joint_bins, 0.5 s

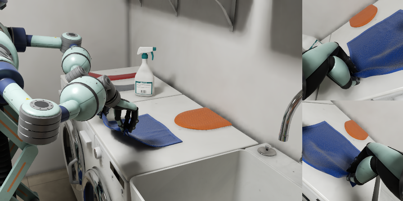R joints 48 77 -57 132 -130 60 -132, 467 -293 100, 4 1 -100, 98 21 4, 0, tips 15 34 125, 22 49 125, 7 49 126, -12 47 122. L joints 84 6 -102 110 43 -98 115, 460 -71 63, 5 1 -100, -99 -16 -5, 2, tips 15 -25 124, 20 -41 122, 4 -42 122, -12 -48 122. Torso joints 419. Camera 66 -1330 656, 40 83 -37, 90 -43 2

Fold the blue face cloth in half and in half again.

126 127 129 140 111 151 164 1 128 128 128 128 128 128 128 128 128 128 128 128 140 139 136 151 138 132 114 0 128 130 128 128 127 129 128 127 129 128 128 128 127
